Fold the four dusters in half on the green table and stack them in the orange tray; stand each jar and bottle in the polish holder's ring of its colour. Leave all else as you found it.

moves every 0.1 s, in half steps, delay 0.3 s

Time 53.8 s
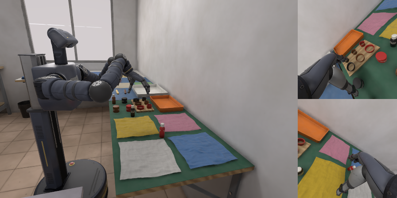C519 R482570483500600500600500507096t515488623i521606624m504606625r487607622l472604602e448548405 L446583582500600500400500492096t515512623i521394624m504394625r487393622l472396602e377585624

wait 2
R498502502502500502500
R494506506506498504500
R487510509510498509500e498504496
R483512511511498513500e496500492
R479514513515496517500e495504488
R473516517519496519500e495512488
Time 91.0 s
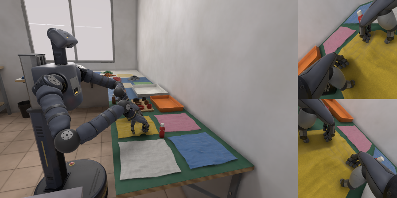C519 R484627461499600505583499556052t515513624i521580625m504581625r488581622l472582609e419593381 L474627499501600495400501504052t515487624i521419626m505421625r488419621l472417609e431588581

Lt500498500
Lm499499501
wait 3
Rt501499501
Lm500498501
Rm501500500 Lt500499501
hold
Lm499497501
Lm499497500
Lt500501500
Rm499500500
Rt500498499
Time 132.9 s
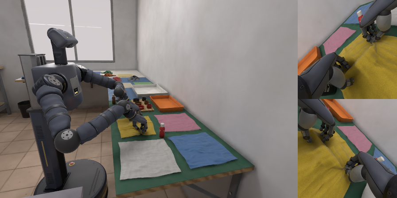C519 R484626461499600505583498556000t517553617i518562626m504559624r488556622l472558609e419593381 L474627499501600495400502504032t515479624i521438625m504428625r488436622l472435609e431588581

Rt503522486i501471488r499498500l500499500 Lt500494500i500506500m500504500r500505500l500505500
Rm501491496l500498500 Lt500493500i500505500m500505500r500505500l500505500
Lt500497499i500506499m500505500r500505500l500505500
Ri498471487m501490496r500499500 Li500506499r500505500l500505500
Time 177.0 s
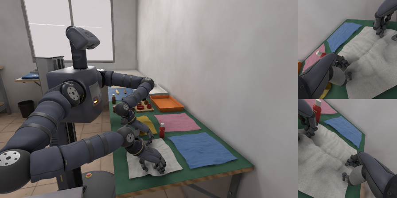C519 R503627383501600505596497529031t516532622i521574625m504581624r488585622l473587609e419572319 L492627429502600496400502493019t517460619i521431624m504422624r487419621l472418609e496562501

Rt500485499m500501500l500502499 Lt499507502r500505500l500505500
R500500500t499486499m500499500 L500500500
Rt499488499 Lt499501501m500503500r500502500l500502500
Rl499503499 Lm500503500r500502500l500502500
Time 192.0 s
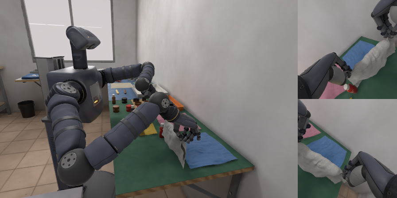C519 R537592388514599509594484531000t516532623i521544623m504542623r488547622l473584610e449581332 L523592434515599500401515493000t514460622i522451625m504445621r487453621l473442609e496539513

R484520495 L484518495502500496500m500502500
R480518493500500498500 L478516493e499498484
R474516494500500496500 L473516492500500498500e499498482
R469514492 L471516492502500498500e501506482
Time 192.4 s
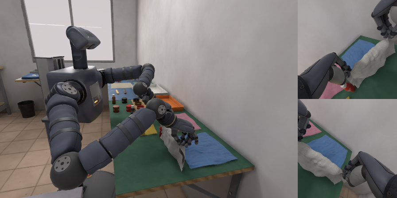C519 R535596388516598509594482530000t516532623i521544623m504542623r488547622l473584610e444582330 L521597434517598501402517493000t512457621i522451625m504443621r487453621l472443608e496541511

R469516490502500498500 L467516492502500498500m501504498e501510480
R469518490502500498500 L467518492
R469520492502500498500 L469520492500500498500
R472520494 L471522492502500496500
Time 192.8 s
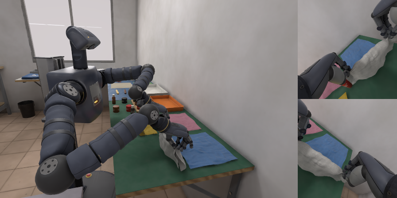C519 R529600386518598509593480530000t516532623i521544623m504542623r488547622l473584610e436581326 L515600432519598501402519494000t511456620i522451625m504443622r487453621l472443608e496542507

R473522492500500498500 L474522494
R473524492500500496500 L473522492500500498500e501534480
R473524492 L474524494500500498500e501550484
R474524494e469470486 L474526494500500498500e501554486
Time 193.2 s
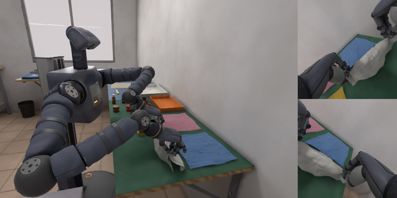C519 R523604384520597510593478530000t516532623i521544623m504542623r488547622l473584610e428578322 L509605430522598502403522494000t511455620i522451625m504442622r487453621l472443608e496545502

R474526494502500498500e467468488 L476526494500500498500e497554486
R476526494 L476524494500500498500e497552488
R476528494 L474526494502500498500e495556488
R478524493500498498500 L476526494e493554488
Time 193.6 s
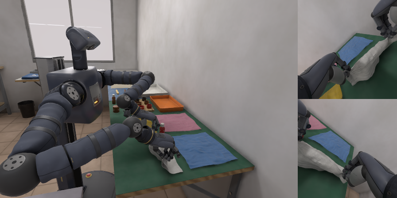C519 R516610382522597511592475530000t516532623i521544623m504542623r488547622l473584610e420572320 L502611428523597502403523494000t511455620i522451625m504442622r487453621l472443608e496556499

R480524493 L480526493500500498500e491554491
R480524493 L482524495e489550491
R482524495 L482524495e490544493
R484524495500500498500 L482524495e491526489
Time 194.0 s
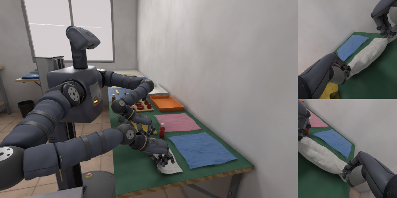C519 R512616381523597511592474530000t516532623i521544623m504542623r488547622l473584610e415567318 L498616427524597503403524494000t511455620i522451625m504442622r487453621l472443608e495568496

R484524495 L484524497e493516488
R486522497 L486522497
R490518497500502502500 L488518497
R492514497 L492514497
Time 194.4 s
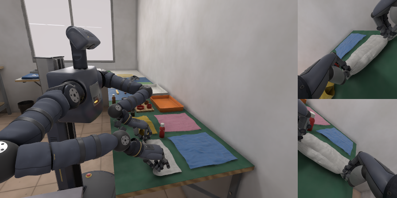C519 R508621380524596511592474530000t516532623i521544623m504542623r488547622l473584610e413563317 L494621426525597503403525494000t511455620i522451625m504442622r487453621l472443608e493575494

R494510498498500504500 L494510498498500504500
R496506500498498506500 L496506500498500506500e497518508
R498504500 Lt509470482
hold
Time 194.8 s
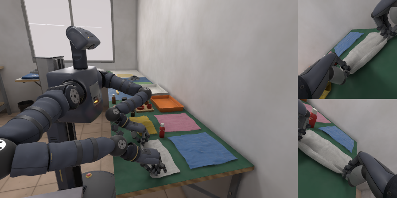C519 R505625379522597511592475530000t516533622i521544624m504542623r488547622l473584610e412563317 L491625425524597502403524494000t511455620i522451625m504442622r487453621l472443608e492577493

hold
hold
Rt505535482l500499500 Lt509471483
R500502500t504531486i498484491m501496497r500502500l499495501 Lt508477488i497520490m500503499r500498500l501499501
Rt501517496i499500499m500507501r499508500l499487501 Lt506493498i498505497m500501501r500492501l500496501
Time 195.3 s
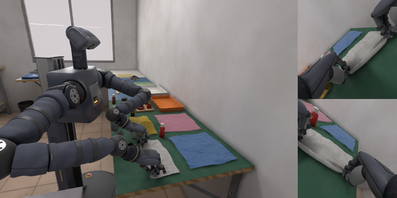C519 R505625379521597511592477531000t516533622i521545624m504542623r488547622l473584610e412563317 L491625425522597502403522494000t511455620i522451625m505442622r487453621l472443608e492579494

R498502500498502502500t500506501i500513502m500513502r500510500l500481500 L498500500500500502500t504508503i499490501m500499502r500492500l500495501
Rt500496502i500518502m499518502r500513500l500489499 Lt505515504i500486500m500495502r500488500l500492500
Rt500497502i501512500m499512501r500506500l501490499 L500500500498500502500t507515505m500499502l500497500
R502498500t500488502i500513500m500517501r500510500l501502499 Lt503515503i500488499m500494501r500490500l500493500
Rt500496501i500503500m500506501r500504500l501499499 Lt500505501i500496500m500497501l500497500e498508504
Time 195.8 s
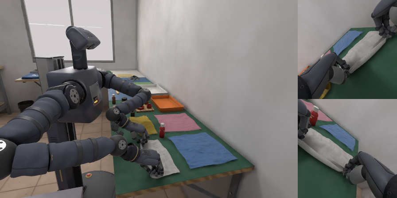C519 R505625379520598510593478530003t515538623i521556625m504555624r487557622l472567610e412563317 L491625425521598502403522494004t513460622i521444626m504440624r487445621l472438609e492579494

R500496500500500502500t500492500i500506500m500507500r500508500l500506499 L500498500t499506500i500495500m500494500r500492500l500493500
R500496500t500497499i500502500m500501500r500503500l500503500 L500496502500500502500t499501499i500499500m500497499r500496500l500497500
R500492502500500502500t500494499i500506500m500505500r500507500l500507500 L500490502t499505499i500495500m500494499r500494500l500494500
R500486502t500497500i500502500m500501500r500503500l500503500 L500486500498500502500t500502500i500498500m500497500r500498500l500498500
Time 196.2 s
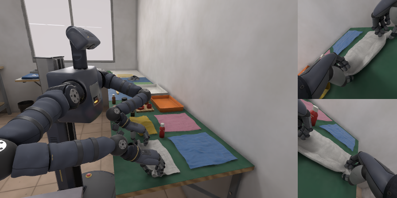C519 R505625379519598510593479530025t515527625i521566625m504568625r487566622l472568609e413563317 L491625425521598501402521494025t515473625i521433625m504434626r487433621l472431609e491580495

R502478500498500502500t500494500i500506500m500505500r500506500l500506500 L502480500498500502500t500506500i500494500m500494500r500494500l500494500e506482502
R502474500t500496500i500503500m500503500 L502476502500500502500r500496500e508472499
R502472502500500502500t500494500i500506500m500506500r500506500l500506500 L502472502500500504500t500506500i500494500m500494500r500494500l500494500e508472499
R502472502500500504500t500497500i500503500m500503500r500503500l500503500 L500472500t500503500i500497500m500497500r500497500l501497500e506478500
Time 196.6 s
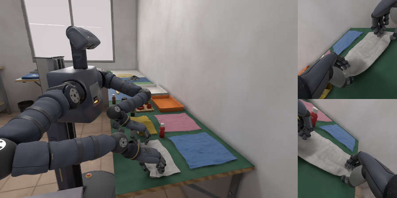C519 R505621379518598509593480530035t515522624i521572625m504572625r487572622l472574609e413562317 L491622425519598501402519494035t515478624i521429625m504428625r487428622l472426609e492578495

R504470502498498504500t500495500i500505500m500505500r500505500l500505500 L504470502498500504500t500505500i500495500m500495500r500495500l501495500e506476504
R506466504498498504500t500497500i500503500m500503500r500503500l500503500 L508466501498500504500e506474506
R510460503498500504500t500495500i500505500m500505500r500505500l500505500 L510460505498500504500t500506500i500495500m500495500r500495500l500495500e506472508
R512456505498502504500i500503500m500503500r500503500l500503500 L512456505498500504500t500504500l500497500e509458509
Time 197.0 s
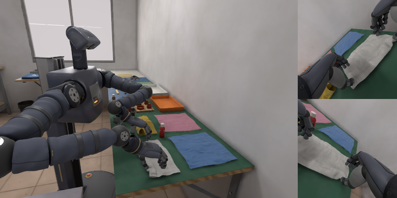C519 R506616379515598509594483531043t515518624i521576625m504576625r487577622l472579609e413562317 L491616425516599500402516493043t515482624i521424625m504424625r487423622l473421609e494572496

R514454507498500506500t500495500i500505500m500505500r500505500l500504500 L516456507498500504500t500505500i500496500m500496500r500496500l500496500e509448511
R516456507i500503500m500503500r500503500 L518456507498500504500i500497500e509444517
R516460507500500504500t500495500i500505500m500504500r500504500l501502500 L518460507498500506500t500504500i500496500m500496500r500496500l500496500e507440518
R518466507498500504500i500503500l500503500 L521464509t500503500i500497500
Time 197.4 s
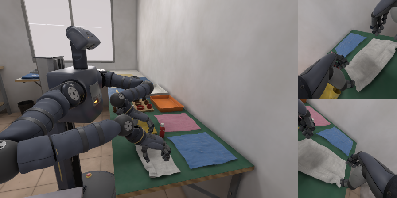C519 R508605380511599507594487531055t515512624i521582625m504582625r487582622l472584609e417566318 L495606426513599499401513493055t515488624i521418625m504418625r487418622l473415609e496564498

R521472509498500504500t500496500i500504500m500504500r500504500l500504500 L523470509500500502500t500504500i500496500m500496500r500496500l500497500
R523476509t500497500i500503500l500504500 L525476508500500504500i500497500m500497500r500497500l500498500e501440522
R525478510498500502500t500497500i500503500m500504500r500504500l501501500 L527480510t500503500i500497500m500496500r500496500l500498499e497422520
R527480510498500502500t500496500i500503500m500504500r500504500l500502499 L529480512498500502500t500503500i500497500m500496500r500496500l500497499e495442522
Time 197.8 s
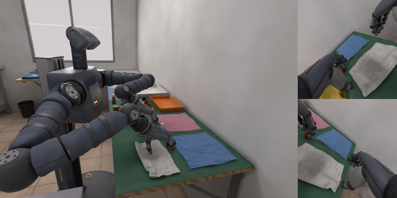C519 R512599382509599507595490531062t515508624i521585625m504585625r487586622l472588609e425573320 L498599428510599498401510493062t515492624i521415625m504415625r487414622l472411609e497555502

R531482512500500502500i500503500l500503499 L531482512t500503500i500497500e498472526
R535484512500500502500t500497500i500503500m500503500r500503500l500504499 L535482514500500502500t500504500i500497500m500497500r500497500l500495498
R537488514 L537486514500500502500
R535490514 L535490514
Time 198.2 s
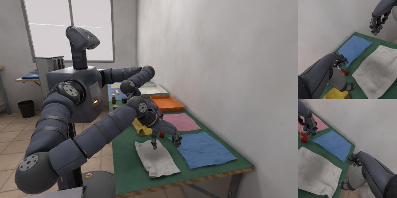C519 R518594384507600507595491531070t514504624i521589625m504590625r487590622l473589609e435577324 L505594430508600498401508493070t515495624i521411625m504410625r487410622l473409609e496542507

R521494509498500500500 L523496509l499498499
hold
hold
hold
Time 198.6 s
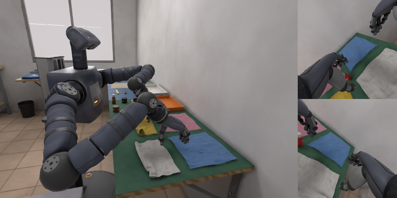C519 R525592387506600506595493531073t514503624i521591625m504591625r487592622l473591608e444580328 L512592433507600498400507493074t515498624i521409625m504409625r487408622l473410609e496541512

R498518504500500506500t501503500i500497500m500497500r500497500l499499500 L496518494498498506500t500496500i500503500m500504500r500504500l499499500
R497534508499500510500t501509500i500496500m500498500r500494500l499497501 L493536490497498510500t501491500i500505500m500503500r500507500l500502500
R495542508497500510500t500503500i500497500m500497500r500498500l499497501 L493540490497498510500t500497500i500504500m500503500r500503500
R494540506495500510500t500504500i500495500m500495500r500495500l500498500 L491538491499498510500t500496500i500506500m500505500r500505500l500504500
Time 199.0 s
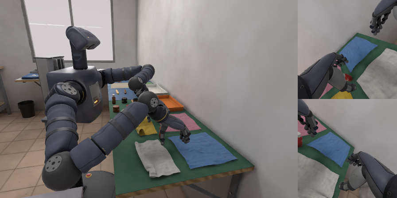C519 R524595387503600506595495531071t515504624i521590625m504590625r487591622l473589609e444580329 L511595432504600497400504492071t515496624i521411625m504410625r487410622l473410609e496543511

R494538506497500508500t500503500i500495500r500495500l500499499 L492538493499498510500t500497500r500504500l500503500
R495538508497500508500i500495500m500495500r500495500l500501499 L494538492499498508500t500496500i500505500m500505500r500505500l500504500e502520494
R497538508496500506500t500504500i500496500m500495500r500496500 L496538494498498506500t500496500m500505500r500504500e502518496
R498536504498500506500t500508500i500496500m500497500r500496500l499499498e500510504 L496536494498498506500t500492500i500505500m500502500r500503500l500502500e500520496
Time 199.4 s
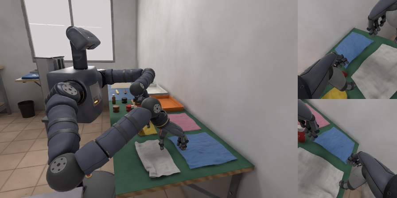C519 R523603388497600503595502531061t515509624i521585625m504586625r487585622l473583611e445583330 L509603430497600496400497491061t515492624i521416625m504415625r487415622l473414609e497549510

R498536502t500502500m500497500l499505498e500512502 L494536496498498504500t501477497i499512499m500506499e500522498
R498536502498500504500t500512498i500493499m500496499l499499498e498516502 L496534496498500504500t500496500i500503500m500501500e500522498
R498534502t500499500i500499500m500498500e500506504 L500534498t500504500i500498500m500501500e500518498
R498536502t500498500i500501500e492512503 L500536500
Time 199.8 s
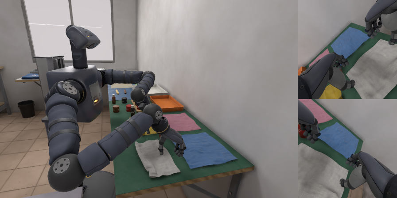C519 R522611389492600502595507531050t515516625i521580625m504581625r487580622l473582610e445585331 L508611429493600495401493490046t515482624i521423625m504419625r487419622l473417609e497554508

R500534500 L500536500
R500536500 L498536500
R500532500 L498532500
R500526500 L500526500
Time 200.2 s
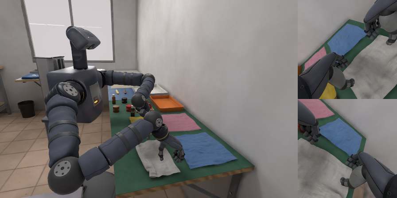C519 R522620390491600501595508531049t515515624i521579625m504580625r487580622l472582609e443587332 L508620428492600494401491490050t515485624i521421625m504420625r487420622l473417609e497558508

R498518502 L500518500
R498512502 L500512500
R500506500 L500508500
R498504498 L498504500
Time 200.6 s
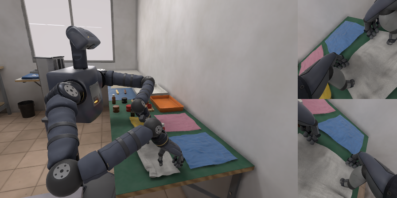C519 R522625390491600501595509531050t515515624i521579625m504580625r487580622l472582609e442589332 L508625428492600494401491490050t515485624i521421625m504420625r487420622l473417609e497561508

L496502500
R496502498 L494502500m500500501
R492502499 L492502499m500501501
R490502497 L490502497
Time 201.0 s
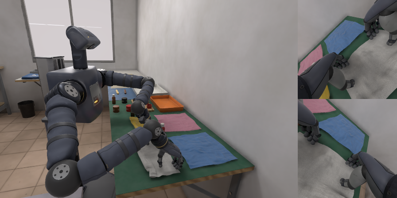C519 R522626390491600501595508531050t515515624i521579625m504580625r487580622l472582609e441589332 L508626428492600494401492490050t515485624i521421625m504420625r487420622l473417609e497562507

R490504497 L488504497m499503500
R490504497m500498500 L488504497m500504500
R490502497m500496500 L488504497m500505500
R492502497 L488504497m500506500
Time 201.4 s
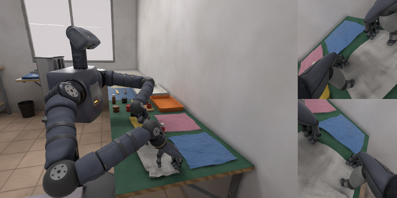C519 R520626389492600501595508531051t515515624i521579625m504582625r487580622l472582609e440589331 L506626428493600494401492490052t515486624i521421625m504417626r487420622l473417609e497562507

R492504499 L486504495
R492502499m501496499 L486504495m500506499
R490502497 L486504497m500506499
R492502497 L488504497
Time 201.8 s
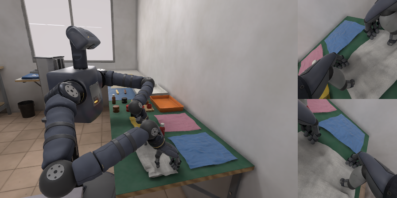C519 R518626389492600501595508531051t515515624i521579625m504581625r487580622l472582609e438588330 L504626427493600494401492490051t515486624i521421625m504419626r487420622l473417609e497562506

R496502498 L492502499
hold
Rm499499500 L498502500
Ri500499500m499500501
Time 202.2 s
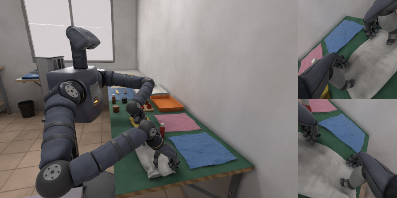C519 R517626388491600501595508531050t515515624i521580625m505578625r487580622l472582609e437588329 L502626427493600494401492490049t515486624i521421625m504422625r487420622l473417609e497563505

Lm500501500
R498500500t500498500i499500500m500502501r500502500l500501500 L498500500t500502500i500498500m500499500r500499500l500499500
R500488500500500500500 L500488500500496498500m500498500
R500474500502500498500t500497500i500502500m500504500r500503500l500503500 L500472500500494496500t500503500i500497500m500496501r500497500l500498500e502478496
R502464500504500496500 L502462500500496496500m500495500
R502458500504502494500t500497500i501504500m500504500r500503500l500503500 L502458500502496496500t500503500i500497500m500495500r500497500l500497500
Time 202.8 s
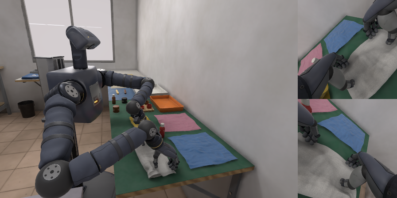C519 R517624388491600501595508531052t515513624i520580625m504579626r487581622l472583609e437588329 L502624427493600494401493488052t515487624i521419625m504422625r487419622l473417609e497563505

R506454502502500494500t500497500i500503500 L506454502502498494500m500496500
R510450501502500494500t500496500i500503500m500503500r500503500l500503500 L510450505502500494500t500504500i500497500m500496500r500497500l500497500
R516446503502500494500i500502500m500503500r500503500l501500501 L517446509502500494500
R520442503502500494500t500497500i500503500m500503500r500503500l500503500 L525444510502500494500t500504500i500497500m500497500r500497500l500497500
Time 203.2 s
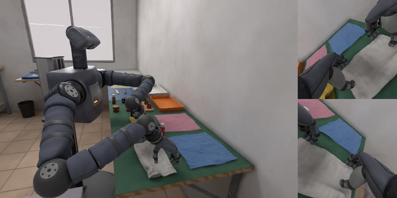C519 R518615388496600503595503531059t515510624i521584625m504584626r487584622l472586609e438585328 L503615427498600495401497486059t515490624i521416625m504416625r487416622l472413609e497557504

R526446504502500494500t500497500i500503500m500503500r500503500 L531448512502500494500i500497500r500497500l500499500e499460512
R532452504502500494500t500497500i500504500m500503500r500503500l500503499 L533454514502500494500t500503500i500496500m500497500r500497500l500498500e499464518
R536464506502500494500t500497500l500502499 L539466516502500494500l500498499
R541476509502500494500t500497500i500503500m500503500r500503500l500503499 L543478519502500494500t500503500i500497500m500497500r500497500l500497499
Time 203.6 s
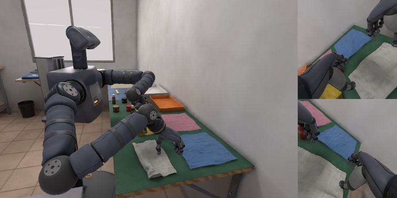C519 R523604389500600504595499531065t515507624i521587625m504587626r487587622l472589609e442583329 L508604429502600496401501486065t515493624i521413625m504413625r487413622l472410609e497549507

R549486513502500496500 L551484521502500494500
R559488514502500496500t500497500i500503500m500503500r500503500l500503499 L560486522t500503500i500498500m500497500r501497500l500496498
R565488518502500494500i500502500 L566490524502500496500
R567490520m500502500 L570492524t500502500i500498500r500498500l500498499e499494520
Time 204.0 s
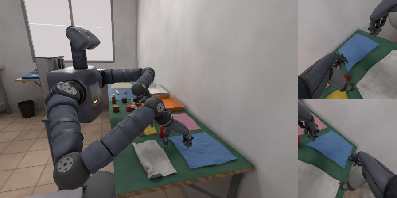C519 R532598391504600506595495531071t515504624i521590625m504590625r487591622l472592608e450583334 L518598433506600497401506486071t515496624i521410625m504410625r487410622l472409609e497546511

R567494520500500496500 L568494524500500496500r500499500e499496518
R567498520 L568496524e499500516
R565504518 L566502524e499502514
R565508518500500500500 L566508522500500500500
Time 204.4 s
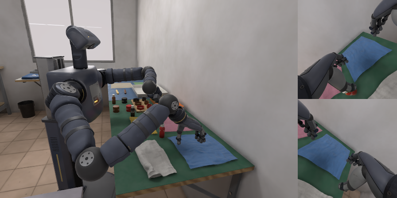C519 R547596395507600507595492531075t515502624i521592625m504592625r487592622l472594607e461583342 L533596438508600498401508486076t515498624i521408625m504408625r488407622l473409609e497545516

R563518518500500502500 L564516522500500502500
R561524516498502502500 L564526522498500502500
R559530514498502502500 L559532520498500502500
R553534515498500502500 L553534519498500504500
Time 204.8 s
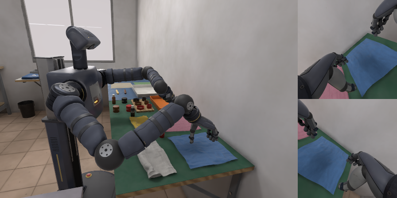C519 R561598399506600507595493531075t515502624i521592625m504592625r487592622l472594607e471583352 L548598443508600498401507486076t515499624i521408625m504408625r488407622l473409608e497547519

R545536511498500502500 L545536515
R535536510 L537536512498500502500
R524536506500500502500 L527536508e501516492
R518536505 L518534507
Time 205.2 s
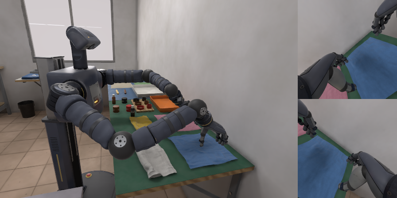C519 R574607402503600505595496531076t515502624i521592625m504592625r487592622l472594607e479581362 L561607448505600497401504487076t515499624i521408625m504408625r488407622l473409608e497552519

R514538505 L512538505500500502500
R510540503498500500500 L510540505
R506538502 L508538503
R504532502 L504534502
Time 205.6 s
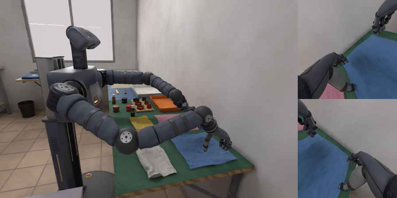C519 R578615403501600505595497531076t515502624i521592625m504592625r487592622l472594607e481582368 L565615449503600497401502487076t515499624i521408625m504408625r488407622l473409608e497557517

R502518500 L502520500
R500506500 L500506500
hold
hold
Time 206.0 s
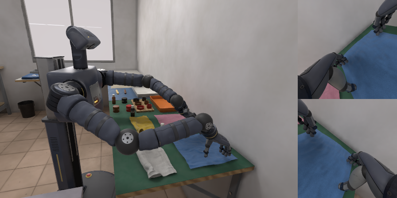C519 R579621403501600505595497531076t515502624i521592625m504592625r487592622l472594607e481584370 L566621449503600497401502487076t515499624i521408625m504408625r488407622l473409608e497561516

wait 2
R498506500500500502500 L496506498
R498514500 L494514498
R498518500 L494518498498500502500
R498518500 L494518498
